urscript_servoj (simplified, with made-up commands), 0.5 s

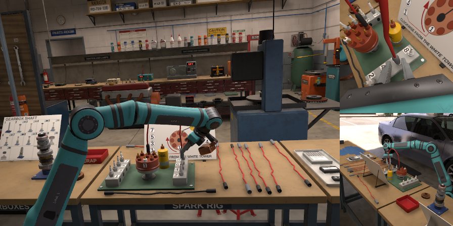R joints 45 23 80 33 102 54, 670 -433 128, 10 65 -76, 99 -16 0, 27. Base. Camera -482 -851 598, 90 38 -22, 37 -92 -7
servoj([0.7773, 0.4034, 1.3907, 0.5734, 1.7724, 0.9418])
rq_move(192)
set_base([0.000, 0.000, 0.0000])

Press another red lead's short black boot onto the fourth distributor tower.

servoj([0.8024, 0.3796, 1.3381, 0.4506, 1.6774, 1.0440])
set_base([0.000, 0.000, 0.0001])
